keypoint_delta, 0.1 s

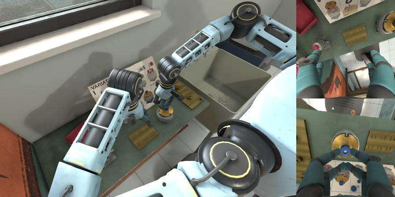R 81 579 434, -1 100 0, -69 -1 -72, 17, tips 19 -17 129, 19 16 130, -19 5 126, -19 -5 126. L -54 488 265, 0 100 0, 95 0 32, 112, tips 19 67 131, 19 -66 131, -19 -66 131, -19 66 131. Base. Camera 684, 1 78 63, 100 -1 0

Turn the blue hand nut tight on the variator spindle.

R500500500488499488512499512t500499500i500499500m500499500r500499500 L500500500t500500500i500500500m500500500r500500500 B500500500
